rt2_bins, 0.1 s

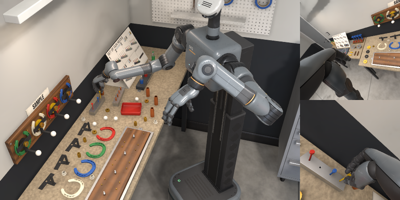R 528 -536 955, -1 0 -100, 71 -71 0, 6, tips 17 35 124, 24 58 125, 6 57 125, -13 40 67. L 472 381 1431, 0 0 -100, -100 0 0, 96, tips 17 13 122, 29 -106 123, 6 -107 125, -18 -107 121. Base. Camera 1005 1250 2318, -33 -71 -63, -89 45 -3

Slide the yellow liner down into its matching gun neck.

0 128 128 128 128 128 128 255 128 133 127 128 128 128 128 126 127 128 128 127 128 128 128 128 128 128 0 128 128 128 128 128 128 128 128 128 128 128 128 128 128 128
